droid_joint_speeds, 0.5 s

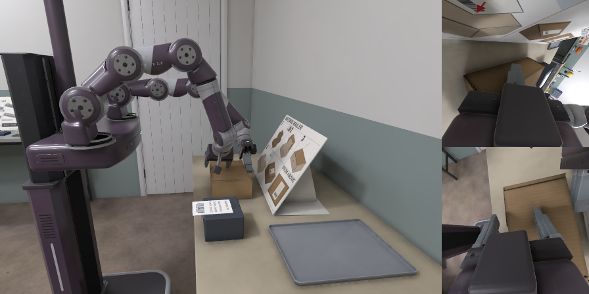R joints -7 48 20 92 -105 -47 33, 450 18 97, -5 70 -71, 100 -1 -7, 76. L joints 1 84 -8 63 -121 -60 140, 586 30 61, -1 -74 -67, 0 -67 74, 0. Torso joints 746. Base. Camera 347 -927 459, 12 95 -29, 99 -13 0

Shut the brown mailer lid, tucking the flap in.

[0.01, 0.01, 0.00, -0.01, 0.00, -0.02, -0.01, 0.19, 0.00, 0.00, 0.00, 0.01, 0.00, 0.00, 0.00, 1.00, 0.000, 0.000, 0.000, 0.000]
